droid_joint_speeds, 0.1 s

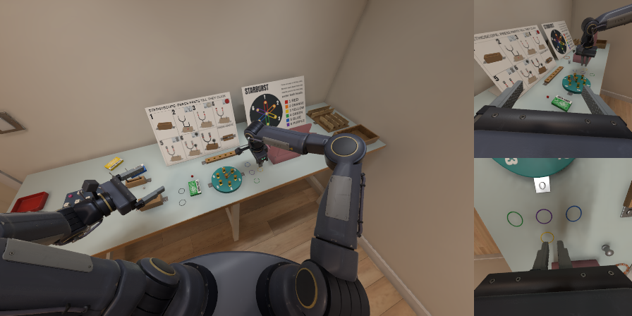R joints 10 62 45 76 108 -81 -60, 572 -117 42, 7 -19 -98, 93 37 0, 15. L joints 58 3 2 131 73 71 25, 367 300 204, 77 -59 -24, -63 -77 -12, 110. Torso joints 511. Base. Camera 51 0 673, 66 0 -75, -1 -100 0

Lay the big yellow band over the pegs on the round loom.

[0.02, 0.05, -0.03, 0.02, -0.04, 0.06, 0.02, 0.86, 0.00, 0.00, 0.00, 0.00, 0.00, 0.00, 0.00, 0.00, -0.001, 0.000, 0.000, 0.00]
